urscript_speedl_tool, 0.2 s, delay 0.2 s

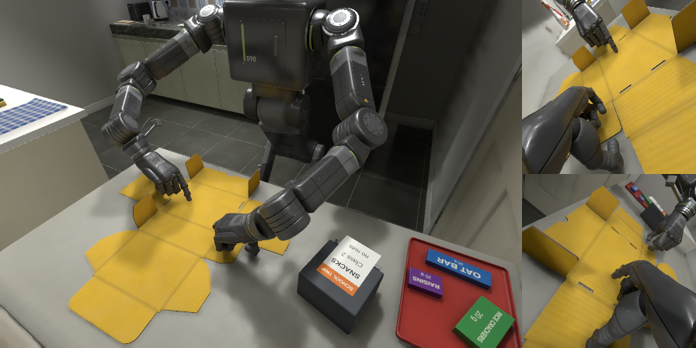R -278 525 594, 0 100 -1, 90 -1 -44, 73, tips 15 -14 122, 15 105 124, 6 44 74, -10 40 66, -21 39 60. L -76 529 400, -10 99 6, 89 12 -44, 27, tips 16 -18 107, 16 -77 108, 6 -44 74, -10 -40 66, -22 -39 60. Base. Camera 537, -2 62 79, 100 3 0

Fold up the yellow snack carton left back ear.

speedl(in_tool([0.002, 0.001, -0.001, 0.00, 0.00, 0.00]), a=5) # right
rq_move(100) # right
set_thumb([0.000, 0.006, 0.003]) # right
set_index([0.000, -0.005, 0.001]) # right
set_middle([0.000, 0.000, 0.000]) # right
set_ring([0.000, 0.000, 0.000]) # right
set_little([0.000, 0.000, 0.000]) # right
speedl(in_tool([0.001, -0.032, 0.008, 0.00, 0.00, 0.00]), a=5) # left
rq_move(182) # left
set_thumb([0.000, 0.000, 0.000]) # left
set_index([0.000, 0.000, 0.000]) # left
set_middle([0.000, 0.000, 0.000]) # left
set_ring([0.000, 0.000, 0.000]) # left
set_little([0.000, 0.000, 0.000]) # left
set_base([0.000, 0.000, 0.00])
